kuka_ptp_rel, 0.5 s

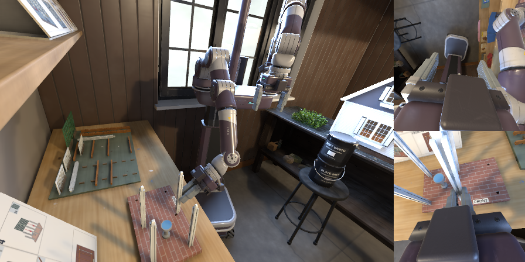R joints -5 67 53 25 -79 54 136, 572 -322 943, 27 -77 -57, -94 -33 0, 13. L joints -28 21 6 99 0 55 28, 414 1 1243, 0 0 -100, 0 -100 0, 94. Torso joints 897. Base. Camera 1019 -389 1448, -87 17 -46, 14 98 11

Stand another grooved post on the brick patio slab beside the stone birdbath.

R: PTP_REL {A1 0.63, A2 4.02, A3 -2.65, A4 -1.78, A5 -0.09, A6 0.06, A7 -0.75}
R: GRIP(0.1)
L: PTP_REL {A1 0.01, A2 0.09, A3 -0.02, A4 -0.11, A5 0.00, A6 0.06, A7 -0.01}
